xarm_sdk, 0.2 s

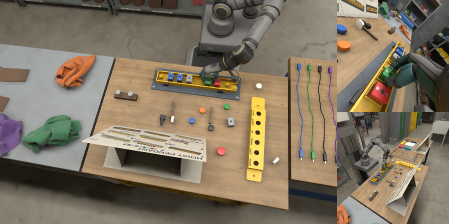R 462 -35 49, 11 -7 -99, -4 -100 6, 20, tips 13 23 104, 20 55 105, 6 56 105. Base. Camera 1037 -61 1035, -37 -12 -92, -16 98 -7
arm.set_servo_cartesian([462.3, -35.3, 49.2, 176.4, -6.6, -1.8])
arm.set_gripper_position(215)
arm.move_thumb(13.3, 22.6, 104.3)
arm.move_index(20.3, 55.5, 105.1)
arm.move_middle(6.1, 55.7, 105.0)
base.move(0.0, 0.0, 0.0)

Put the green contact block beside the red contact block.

arm.set_servo_cartesian([462.0, -35.5, 46.2, 176.4, -6.6, -1.8])
arm.set_gripper_position(60)
arm.move_thumb(13.3, 28.6, 102.8)
arm.move_index(19.8, 51.9, 104.6)
arm.move_middle(5.5, 52.2, 103.9)
base.move(-0.1, 0.0, 0.0)
